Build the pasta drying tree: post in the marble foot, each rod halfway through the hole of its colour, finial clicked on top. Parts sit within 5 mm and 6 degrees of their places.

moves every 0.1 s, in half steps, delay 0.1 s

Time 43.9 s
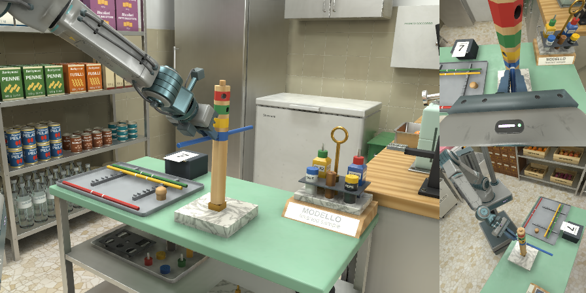C515 R500557497543561567584500446022e410477419

R498500499
hold
hold
hold
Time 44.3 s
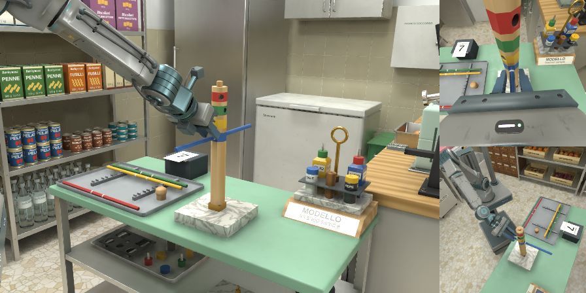C515 R500557497543561567584500446026e409477419

hold
hold
R490482492
R476466489500496500500
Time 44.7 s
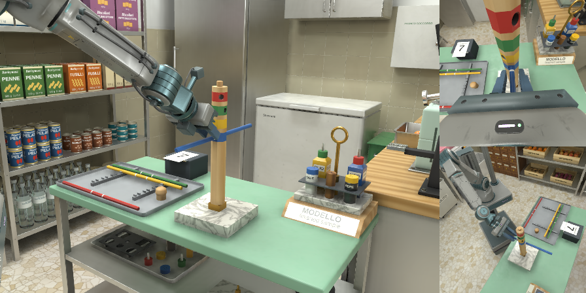C515 R500556497542561567584500446026e408476419

R446464495500486500500e453476494
R419474505500476500500e450478491
R399488512500468500500e451478493
R389496523500462500500e454480500
